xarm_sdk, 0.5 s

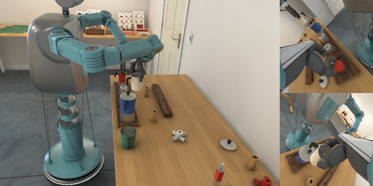R 433 -306 1083, 0 0 -100, -43 90 0, 64, tips 15 10 124, 21 92 127, 4 85 125. L 387 131 933, 0 0 -100, -5 100 0, 63, tips 15 -8 124, 21 -86 125, 4 -86 125. Base. Camera 281 -1303 1532, 15 87 -48, 99 -14 5
right.set_servo_cartesian([432.8, -306.4, 1082.5, -179.9, 0.1, -154.8])
right.set_gripper_position(567)
right.move_thumb(15.4, 9.8, 124.3)
right.move_index(20.8, 92.4, 127.5)
right.move_middle(4.1, 85.3, 125.4)
left.set_servo_cartesian([386.6, 131.3, 933.2, 180.0, 0.2, -177.2])
left.set_gripper_position(560)
left.move_thumb(14.9, -7.6, 124.1)
left.move_index(21.1, -85.9, 125.2)
left.move_middle(4.0, -85.8, 124.7)
base.move(0.0, 0.0, 0.0)

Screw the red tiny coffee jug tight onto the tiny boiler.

right.set_servo_cartesian([432.9, -306.3, 1082.9, -179.9, 0.1, -154.8])
right.set_gripper_position(436)
right.move_thumb(14.3, 17.9, 124.5)
right.move_index(20.9, 93.0, 127.5)
right.move_middle(4.3, 77.3, 124.0)
left.set_servo_cartesian([387.2, 131.7, 877.1, 180.0, 0.2, -177.2])
left.set_gripper_position(407)
left.move_thumb(15.0, -16.4, 124.1)
left.move_index(21.0, -75.8, 125.2)
left.move_middle(4.4, -77.0, 124.8)
base.move(0.0, -0.1, 0.0)
